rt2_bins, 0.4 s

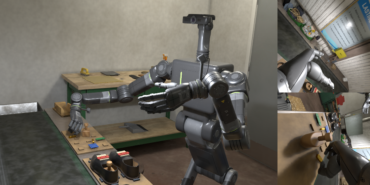R 463 -516 27, 53 1 -85, 7 100 6, 15, tips 17 26 106, 17 68 108, 7 43 74, -10 40 66, -21 39 60. L 589 210 445, 24 -96 -12, -92 -26 29, 96, tips 15 12 123, 21 -106 124, 4 -106 125, -13 -107 122, -28 -104 102. Base. Camera 1312 908 688, -67 -70 -24, -73 68 4

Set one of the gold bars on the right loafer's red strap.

0 128 128 117 128 128 128 222 128 127 128 128 128 129 128 128 129 128 128 128 128 128 128 128 128 128 128 128 128 0 128 128 128 128 128 128 128 128 128 128 128 128 128 128 128 128 128 128
